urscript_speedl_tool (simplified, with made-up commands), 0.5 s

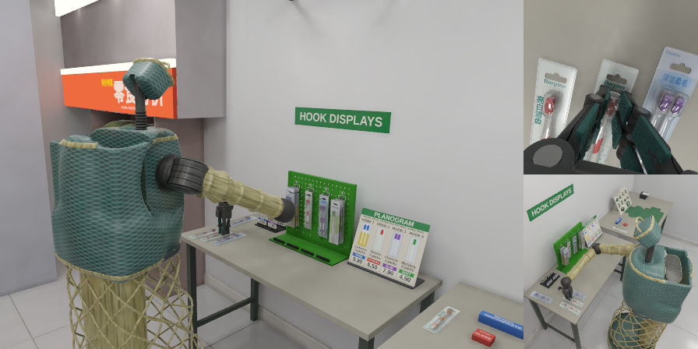R -201 777 2080, 0 100 1, 68 0 -73, 15. Base. Camera 798, 0 21 98, 100 -2 0

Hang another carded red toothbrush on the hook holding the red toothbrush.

speedl(in_tool([0.032, 0.034, -0.096, -0.01, 0.22, 0.02]), a=5)
rq_move(226)
set_base([0.000, 0.000, 0.000])
